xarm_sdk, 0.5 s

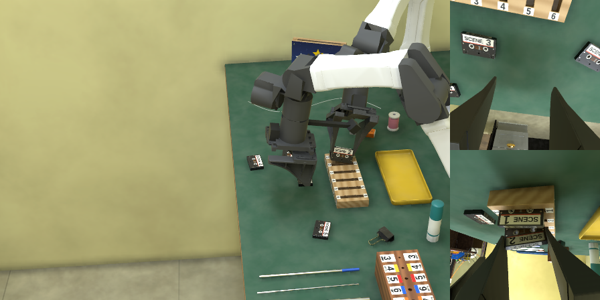R 298 -17 52, 22 65 -73, -97 9 -22, 49. L 401 101 81, 13 0 -99, 3 100 0, 68. Camera 590 1396 1079, -1 -81 -58, -100 4 -4
right.set_servo_cartesian([298.0, -16.8, 51.6, -163.5, 40.5, -84.1])
right.set_gripper_position(557)
left.set_servo_cartesian([400.9, 101.3, 80.7, 179.8, 7.7, 178.3])
left.set_gripper_position(770)

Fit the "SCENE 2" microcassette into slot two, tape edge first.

right.set_servo_cartesian([295.5, -11.3, 50.5, -166.0, 30.2, -84.9])
right.set_gripper_position(506)
left.set_servo_cartesian([401.0, 101.2, 80.9, 179.8, 7.7, 178.4])
